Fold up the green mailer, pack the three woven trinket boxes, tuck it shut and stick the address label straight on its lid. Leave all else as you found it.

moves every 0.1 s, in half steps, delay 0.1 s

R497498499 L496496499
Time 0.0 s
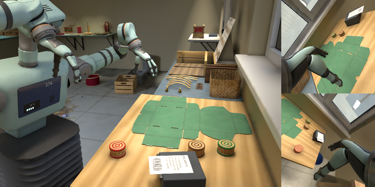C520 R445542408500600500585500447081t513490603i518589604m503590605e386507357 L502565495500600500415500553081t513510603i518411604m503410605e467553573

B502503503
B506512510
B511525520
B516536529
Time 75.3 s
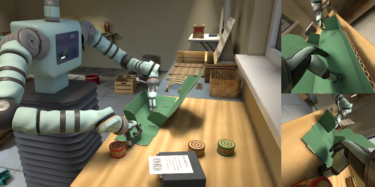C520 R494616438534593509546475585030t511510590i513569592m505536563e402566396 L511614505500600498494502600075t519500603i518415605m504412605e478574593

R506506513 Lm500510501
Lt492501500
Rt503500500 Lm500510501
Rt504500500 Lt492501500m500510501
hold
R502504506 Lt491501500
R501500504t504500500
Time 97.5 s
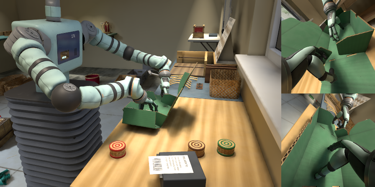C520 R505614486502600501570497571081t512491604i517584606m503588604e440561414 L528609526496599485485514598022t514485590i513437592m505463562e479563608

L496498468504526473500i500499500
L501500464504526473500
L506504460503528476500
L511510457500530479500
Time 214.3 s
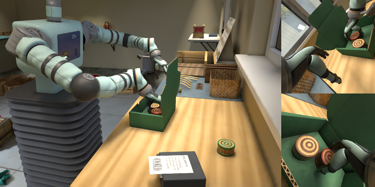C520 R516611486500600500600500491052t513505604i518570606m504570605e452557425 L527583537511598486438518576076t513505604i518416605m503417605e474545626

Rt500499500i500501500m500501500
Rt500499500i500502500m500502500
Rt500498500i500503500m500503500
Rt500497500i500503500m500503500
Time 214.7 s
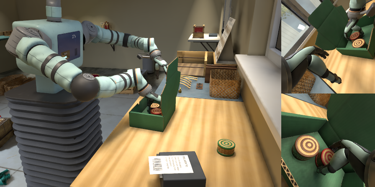C520 R516611486500600500600500491056t513503604i518571606m503572605e452557425 L527583537511598486438518576076t513505604i518416605m503417605e474545626

Rt500494500i500507500m500507500
Rt500496500i500507500
Rt500498500
hold
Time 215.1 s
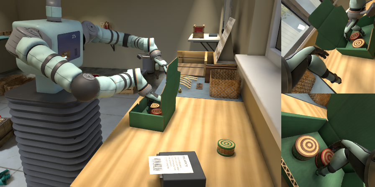C520 R516611486500600500600500491068t513498604i518579606m503579605e452557425 L527583537511598486438518576076t513505604i518416605m503417605e474545626

R497474499 L485496500
R497432499 L462496506
R490406488 L447496511502498499500
R479404473e499446463 L443496512
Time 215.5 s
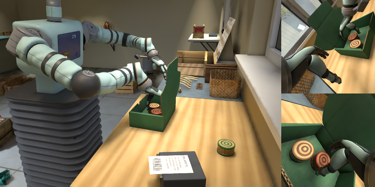C520 R516602486500600500600500491068t513498604i518580606m503579605e453554424 L523583538511598486438518576076t513505604i518416605m503417605e472544628

R468426451 L444498509
R455458430 L444498509
R446482416 L444498507
R443494411 L444498509
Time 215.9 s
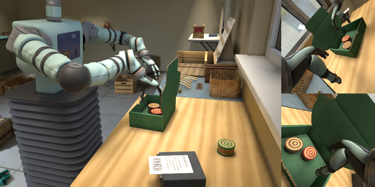C520 R508589474501600500600499492068t513498604i518580606m503579605e448545413 L510583541512598487437518576076t513505604i518416605m503417605e467542633

R443498411 L458498507
R441500412 L480496502
R455500409
R477500407 L498498501500498500500
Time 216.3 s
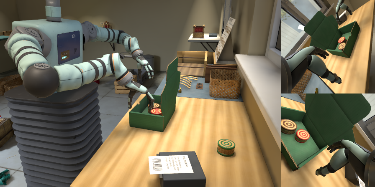C520 R496589454501600500600499492068t513498604i518580606m503579605e431541397 L504583542512598487437518576076t513505604i518416605m503417605e463540636

R514498418
R557498440
R585498458
R597498467
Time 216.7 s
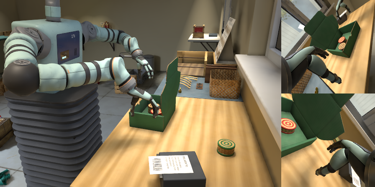C520 R503589438500600501600500492068t513498604i518580606m503579605e422537391 L503583542512598487437518575076t513505604i518416605m503417605e463541636

R598496471
R597496474
R597496474
R596496472
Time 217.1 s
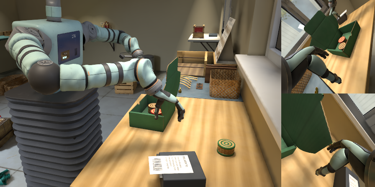C520 R525589431499600501600501492068t513498604i518580606m503579605e434539398 L504583542512598487437517575076t513505604i518416605m503417605e463541636

R596498472
R598498473
R576498480
R534496494
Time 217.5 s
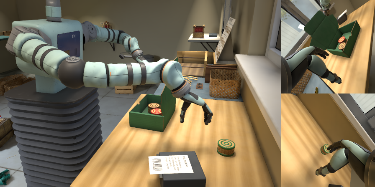C520 R547589425499600501600501492068t513498604i518580606m503579605e449540412 L504583542512598487437517575076t513505604i518416605m503417605e463541636

R504496501
hold
hold
hold
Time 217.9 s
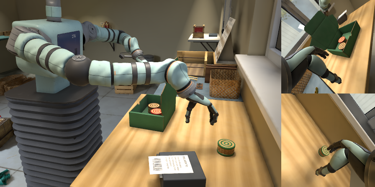C520 R549589424500600500600500491068t513498604i518580606m503579605e452540416 L503583542512598487437518575076t513505604i518416605m503417605e463540636

hold
R499498503
L497496499
hold
